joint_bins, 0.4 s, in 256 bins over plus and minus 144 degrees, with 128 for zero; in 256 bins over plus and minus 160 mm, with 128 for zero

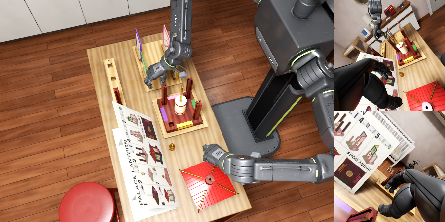R joints 109 19 -124 100 61 -57 96, 566 -37 213, 1 0 -100, 100 -1 1, 34, tips 13 16 104, 20 62 105, 6 62 105, -9 34 53, -18 33 47. L joints 122 79 -124 99 126 -64 -58, 462 350 283, 0 0 -100, -37 93 0, 49, tips 13 -8 104, 20 -71 106, 5 -70 105, -8 -34 56, -18 -33 50. Torso joints 784. Base. Camera 718 598 1296, -13 -42 -90, -96 28 1

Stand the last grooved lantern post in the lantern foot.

123 124 130 106 139 134 108 112 128 128 128 128 128 128 128 128 128 128 128 129 128 128 128 128 128 128 128 128 128 128 157 128 128 128 128 128 128 128 128 128 128 128 128 128 128 128 128 128 128 128
